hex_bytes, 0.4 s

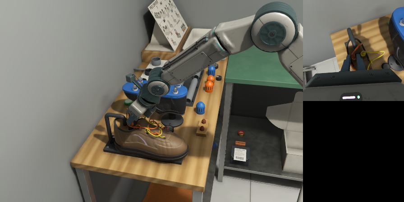R -110 620 836, -47 83 30, 53 0 85, 18. Camera 786, -4 55 84, 100 6 0

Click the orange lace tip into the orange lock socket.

83A8027F87FB64E7F9D5F
